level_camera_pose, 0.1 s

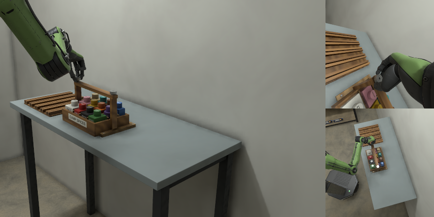R -371 375 1525, 22 97 -3, 30 -4 95, 22, tips 14 26 125, 24 63 125, 6 63 126, -10 40 66. Base. Camera 557, 1 32 95, 100 -4 0
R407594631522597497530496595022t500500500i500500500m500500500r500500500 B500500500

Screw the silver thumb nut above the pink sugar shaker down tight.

R408594631508600498555498583005t502518495i499494498m500492497r500500497
